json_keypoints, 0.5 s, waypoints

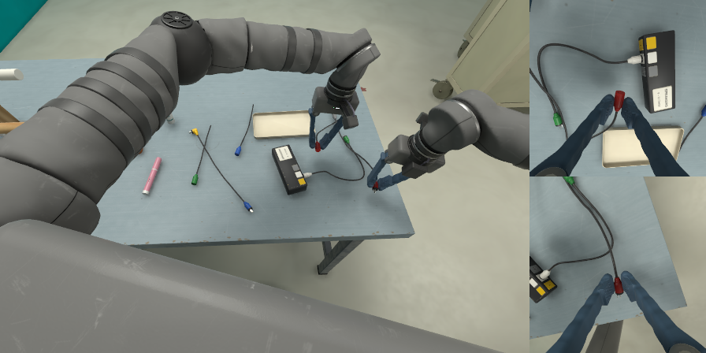R 472 -181 65, 5 19 -98, 4 -98 -19, 12. L 558 -14 73, -10 9 -99, -22 97 11, 13. Camera 87 17 612, 51 13 -85, 25 -97 0
{"right": {"points": [466.5, -203.8, 182.8, 471.8, -165.6, 68.1, 473.1, -196.9, 62.1]}, "left": {"points": [569.9, -25.0, 192.1, 554.3, 1.8, 75.0, 561.5, -30.4, 71.4]}}

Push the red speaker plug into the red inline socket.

{"right": {"points": [452.8, -215.5, 187.8, 478.6, -158.6, 84.9, 470.4, -174.5, 76.0]}, "left": {"points": [554.5, -2.6, 215.2, 511.8, 17.5, 104.4, 527.5, 6.3, 98.2]}}
